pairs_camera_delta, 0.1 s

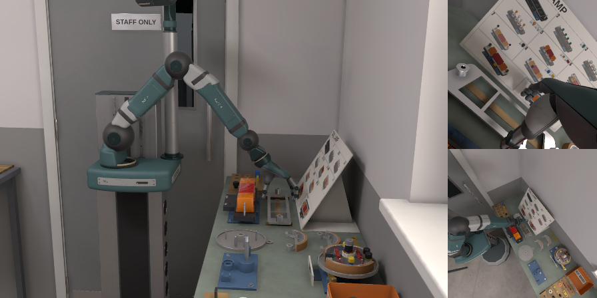R 198 172 1822, -1 98 21, 100 3 -8, 92, tips 15 -6 124, 24 100 125, 7 100 125. Base. Camera 627, 1 -97 -23

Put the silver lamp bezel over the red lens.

position x=+0 y=+5 z=+1 grip=+1 index index_x=+0 index_y=+0 index_z=+0 middle middle_x=+0 middle_y=+1 middle_z=+0 | base forward=+0 left=+0 turn_left=+0.0
